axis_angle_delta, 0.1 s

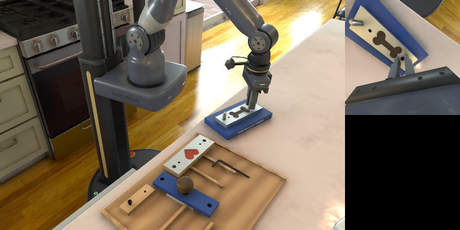R 480 -41 51, -1 1 -100, -55 83 1, 14. Base. Camera 630 -897 609, -37 72 -59, 89 46 0

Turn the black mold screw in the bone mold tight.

position: 0.0 0.0 0.0; rotation: 0.00 -0.01 1.00 22.7; gripper: 2.4
base: 0.0 0.0 0.0
